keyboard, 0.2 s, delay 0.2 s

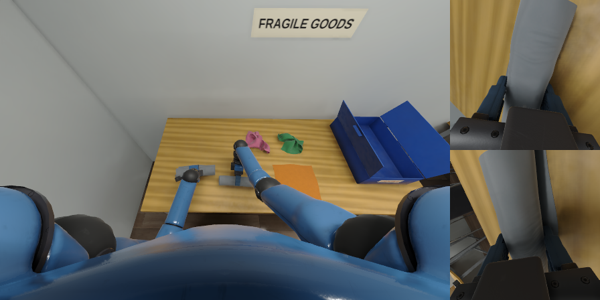R 76 869 327, -4 83 -56, 7 56 82, 55. L -176 867 385, -5 85 52, 8 52 -85, 56. Base. Head 0 58. Camera 902, 0 85 53, 100 0 0

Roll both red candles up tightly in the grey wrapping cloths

R> x9 L> r2 s3 k8 l1 x8
